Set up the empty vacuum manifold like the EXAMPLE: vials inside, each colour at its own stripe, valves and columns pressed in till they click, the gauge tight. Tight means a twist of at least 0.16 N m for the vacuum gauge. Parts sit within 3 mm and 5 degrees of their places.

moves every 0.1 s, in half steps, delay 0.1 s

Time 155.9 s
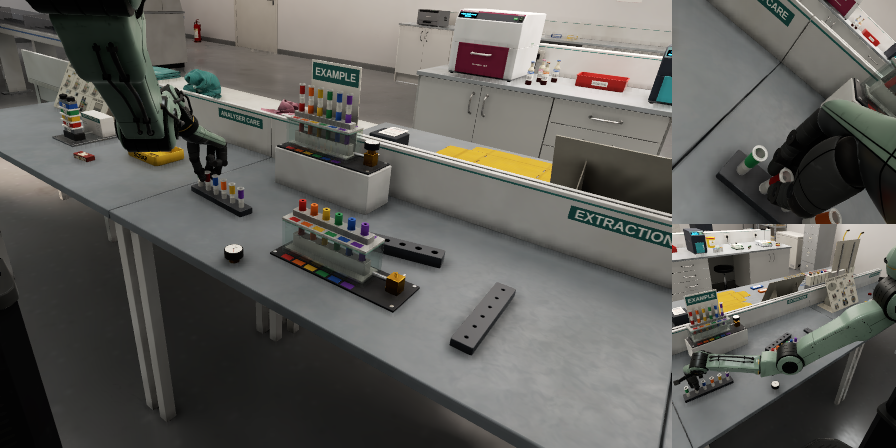C528 R409633573500600499559500581007t519541649i531566651m509568651r487549580e414566462

R500476500t502514496i498495497m499495497r500500496
R500468500t502519494i498494497m499494497
R502458498m500494497r500500496
R505448495i498491497m500493497r500500497
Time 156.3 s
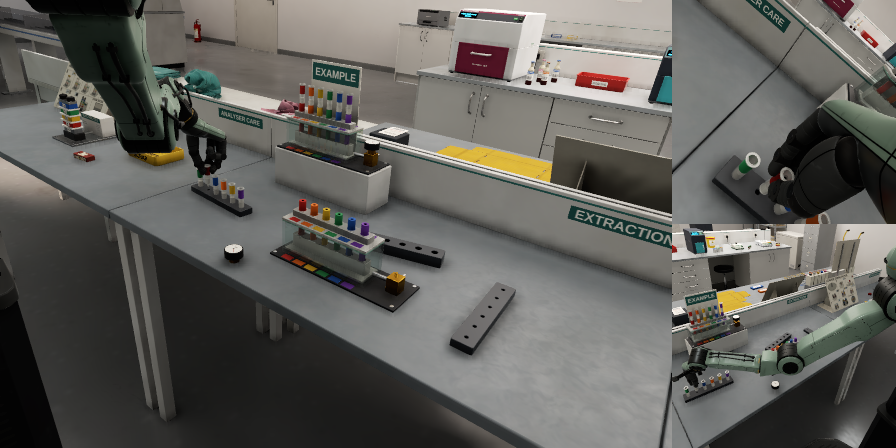C528 R409627573500600500559500581004t520544648i531566650m508567650r487549576e414567462

R513432486t501515495r500500497
R523420476r500500497
R536420465r500501497
R546426455
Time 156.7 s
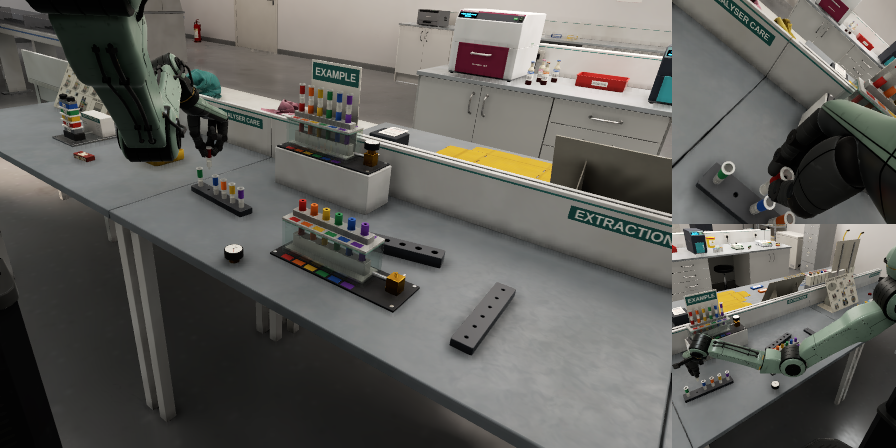C528 R413611569500600500559500581004t520544648i531566650m508568650r487549572e415570459

R554436446r500501497
R562444439
R567452434500500498500
R570460431r500501498
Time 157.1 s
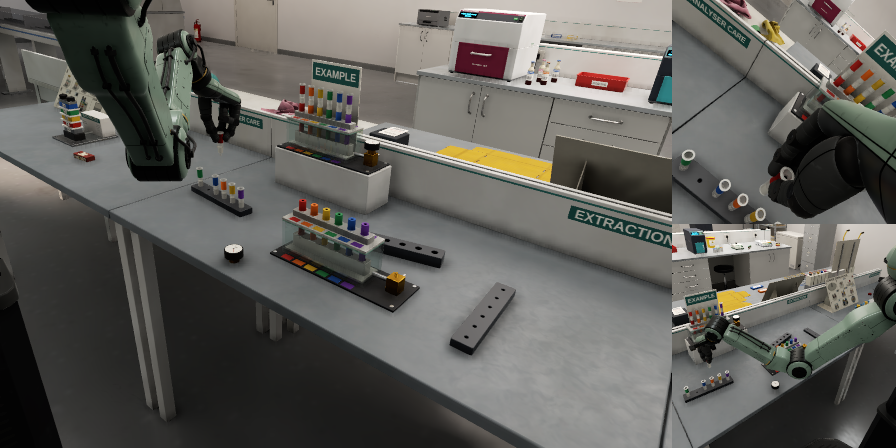C528 R425597557500600501559499581004t520544648i531566650m508568650r487550569e421577453

R572468427
R574474428
R574480428
R575484426498502500500
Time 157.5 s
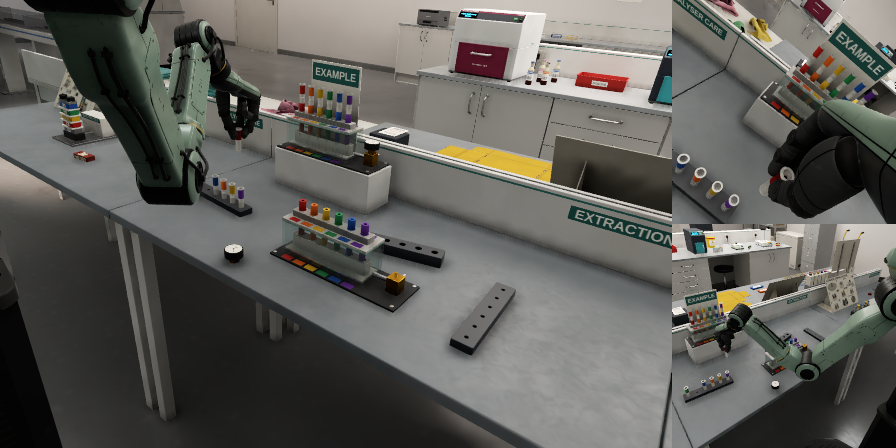C528 R441590541501600502559498581004t520544648i531566650m508568650r487551567e428584444

R575490424
R575494424
R575498424498500498500
R575500426
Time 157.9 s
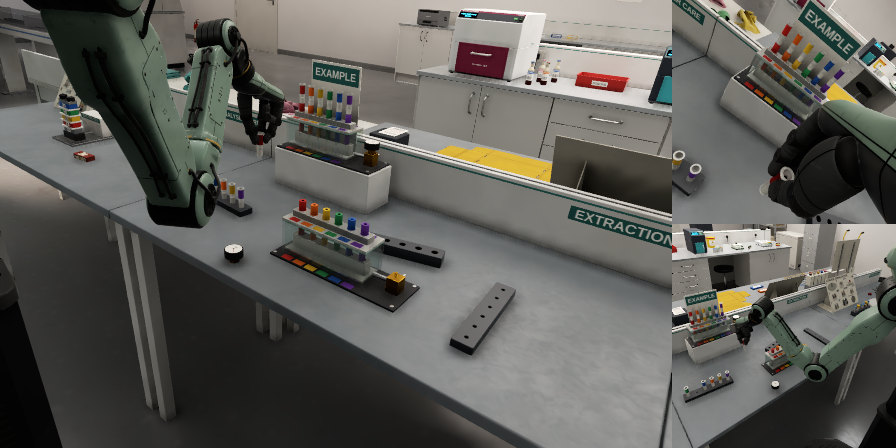C528 R457588524501600502560498580004t520544648i531566650m508568650r487551567e435590435

R575504426
R575510426500502500500
R572516429
R565520434
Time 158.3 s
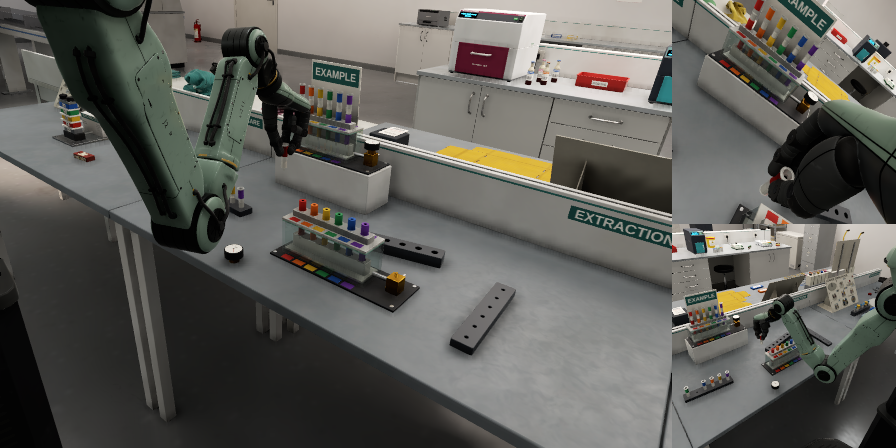C528 R473589507501600503560497580004t520544648i531566650m508568650r487551567e441595423

R550526447498502498500
R536532465
R518532481
R505528495
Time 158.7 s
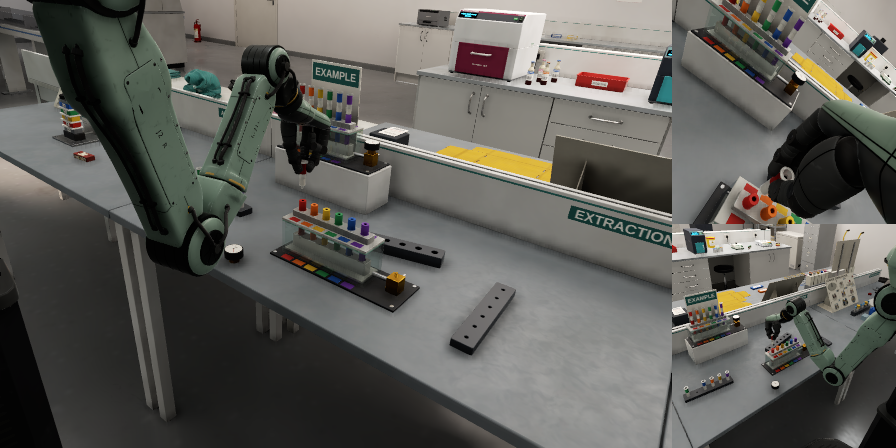C528 R483595497502600503560497580004t520544648i531566650m508568650r487551567e442598413

R500518500t500515495i498490496r500501500
R500506500
hold
hold
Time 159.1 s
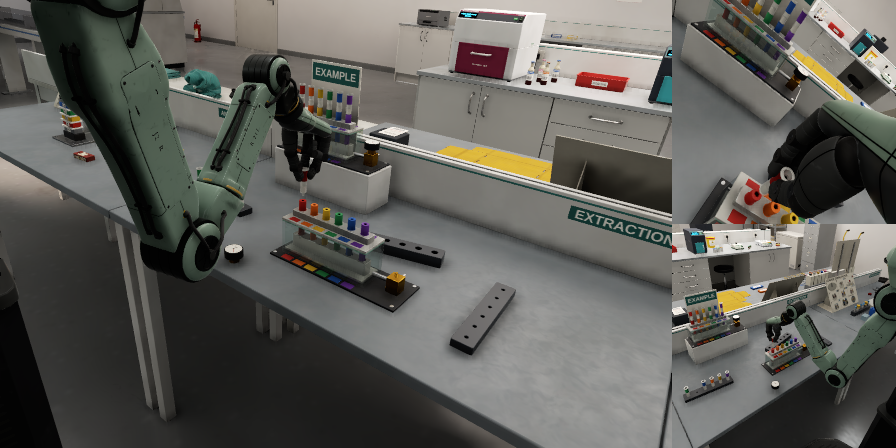C528 R484599497502600502560497580003t519544648i531565650m508568650r487552567e441599410

R498506500503500496500
R496512497503500495500
R496514497
R498512500
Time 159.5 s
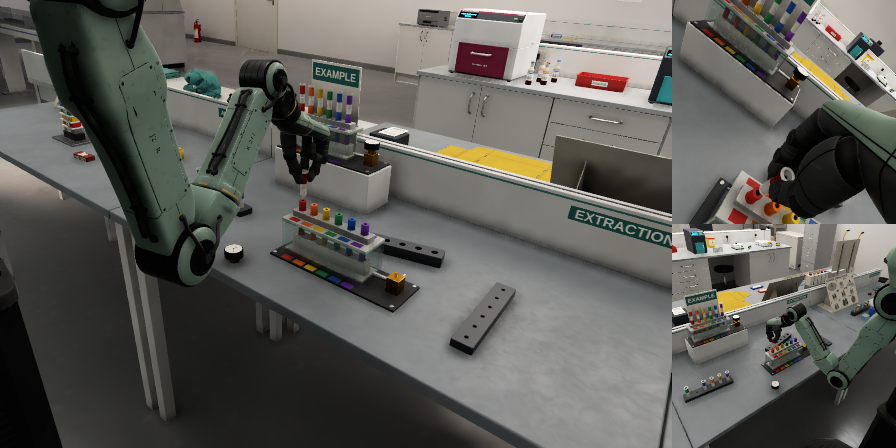C528 R483600496505600504560494580003t519544648i531565650m508568650r487552567e440600407

R500514500
R500514500
R500514500
R500514500
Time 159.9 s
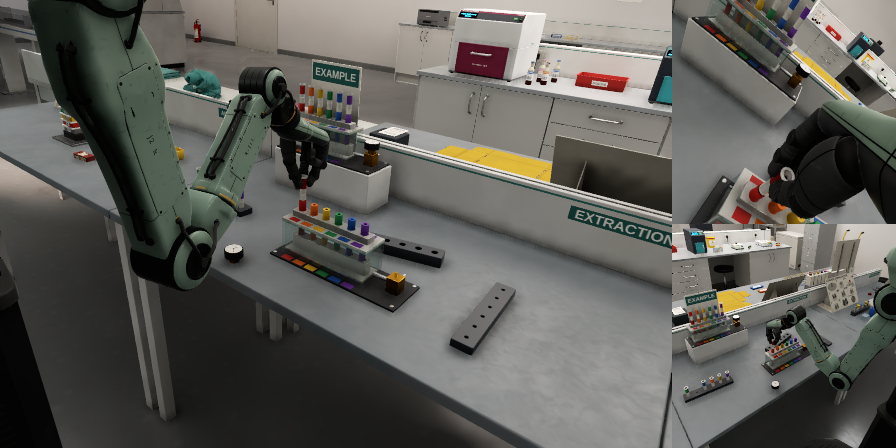C528 R483603496505600504560494580003t519544648i531565650m508568650r487552567e439600405

R500516500
R500520500
R500524500
R500528500
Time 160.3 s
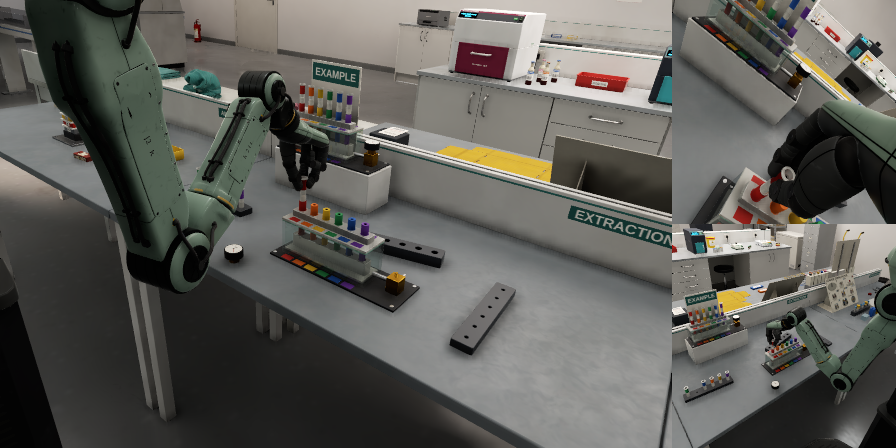C528 R483604497505600505560493579003t519544648i531565650m508567649r487552567e438600404

Rt502516495i498492497
hold
hold
R500516500t501508498i499496499m500496499
R500510500t499500500i500499500m500499500
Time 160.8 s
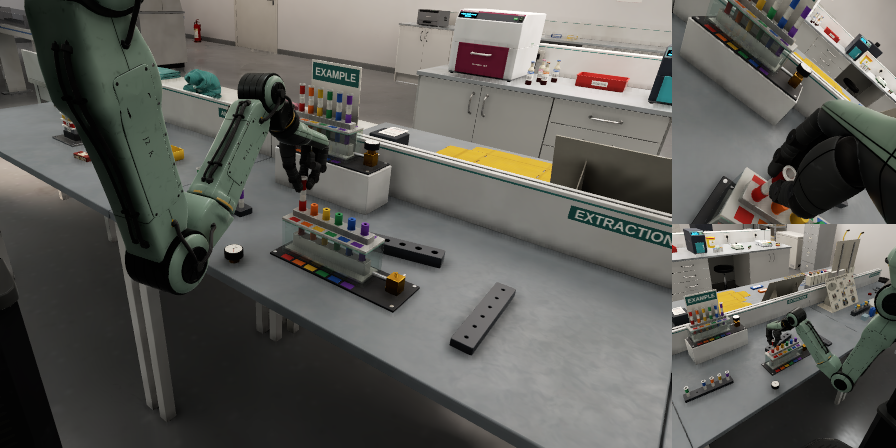C528 R483605497505600505560493579003t518544648i531564650m508567649r487552567e438600403

R500510500t500499500i500501500m500501500
R500508498
R500502498t500500499i500501500m500501500
R500494498t500499500i500501500m500501500
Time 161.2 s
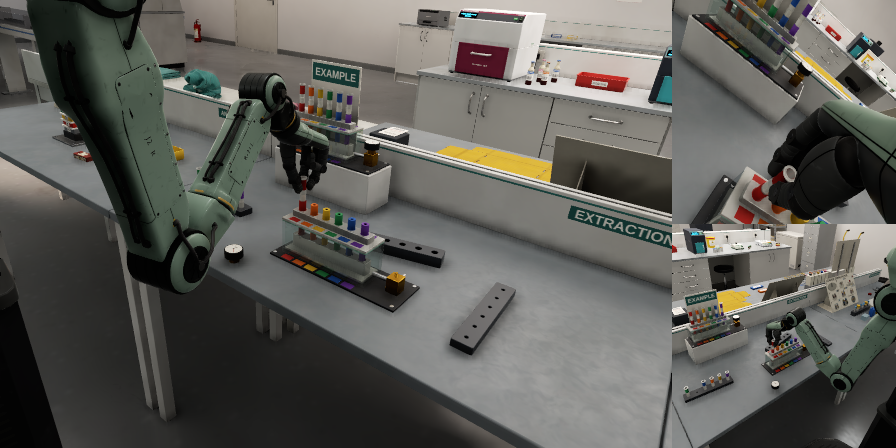C528 R483605497505600504560494580007t518542649i531566650m508568649r487552567e438601404

R500490500t500496500i500505500m500505500r500500501
R500486500t501492500i501513499m500510500r500498505
R500478500i499513499r500499506
R500472500t501496500i499507500r500499506
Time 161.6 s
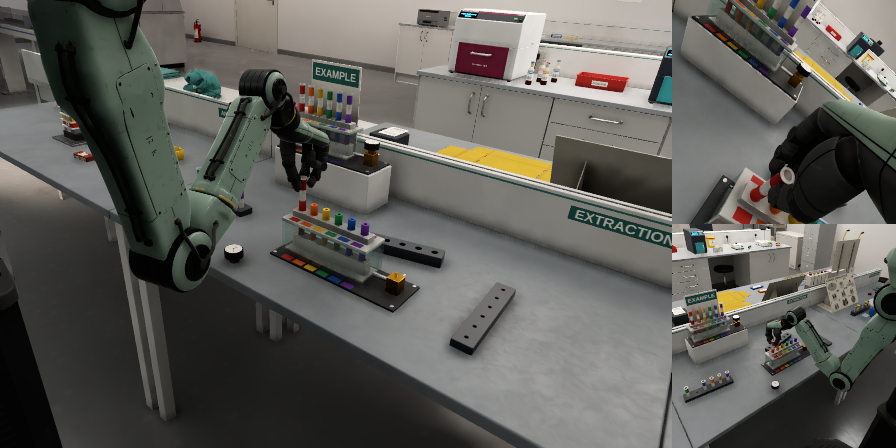C528 R483604496505600504560494580016t518538648i531572650m508574649r487551569e439600405

R500464500r500499506
R497460504r500498505
R484462517r500498504
R466470536
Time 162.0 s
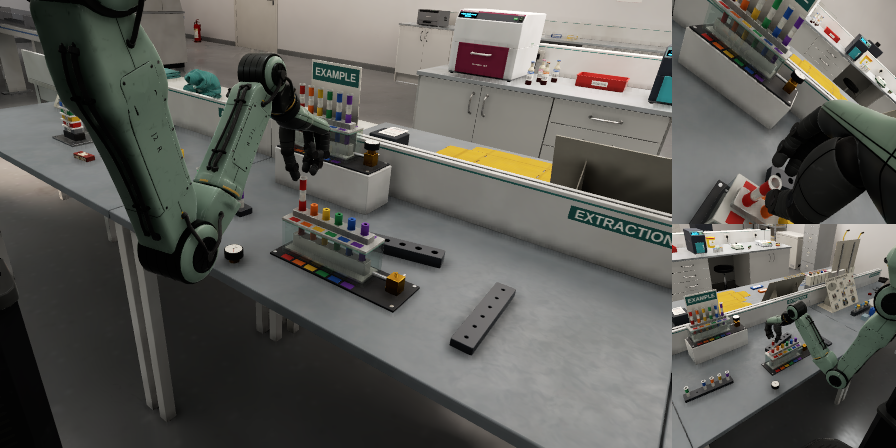C528 R483596497505600504560494580027t519533648i530579650m508579649r487549577e441599410

R447484556498500502500
R434498572r500500501
R426506579500498502500
R424512578500498502500
